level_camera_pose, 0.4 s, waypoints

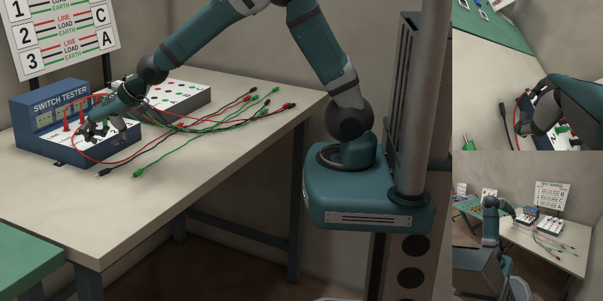R -304 599 1304, -9 99 7, -100 -9 3, 19, tips 17 23 107, 17 71 108, 7 43 74. Base. Camera 667, 0 43 90, 100 1 0
R424650576491599507400491503019t500500500i500500500m500500500 B500500500

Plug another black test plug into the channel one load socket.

R428661573498600494402500518019t499500499m500500499
